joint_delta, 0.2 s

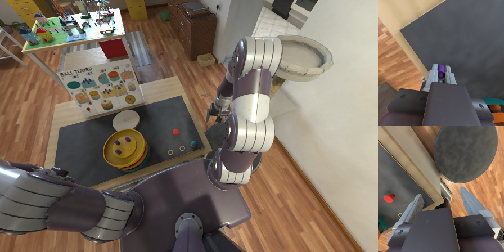R joints 24 15 26 115 0 23 0, 345 -315 922, 0 0 -100, -41 -91 0, 94. L joints 53 38 32 84 0 26 0, 308 518 826, 0 0 -100, 80 -60 0, 19. Torso joints 709. Base. Camera 5 -21 1569, 48 -18 -86, -34 -94 0

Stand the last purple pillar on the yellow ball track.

R500501500499500500500500 L455413520581500487501481 B500500500
